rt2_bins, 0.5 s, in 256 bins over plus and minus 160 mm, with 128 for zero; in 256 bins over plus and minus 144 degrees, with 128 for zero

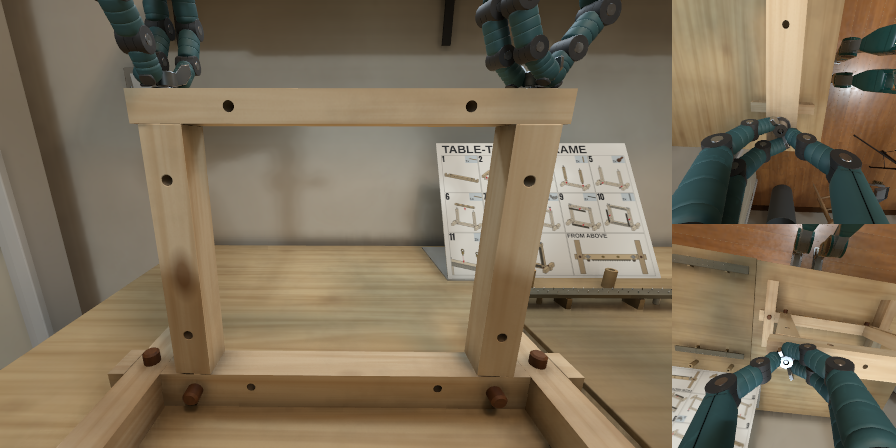R 461 -164 325, 0 1 -100, -19 98 1, 3, tips 0 -11 145, 12 5 145, -12 13 147. L 463 145 325, 0 0 -100, -100 1 0, 2, tips 0 9 144, 12 -16 147, -12 -3 145. Base. Head 0 15. Camera 201 0 266, 96 0 -27, 0 -100 0

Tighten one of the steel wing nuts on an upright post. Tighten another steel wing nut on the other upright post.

0 126 130 128 128 128 74 255 128 128 128 128 128 128 128 128 128 131 129 128 128 128 75 255 128 128 128 128 128 128 128 128 128 128 128 128 128 128
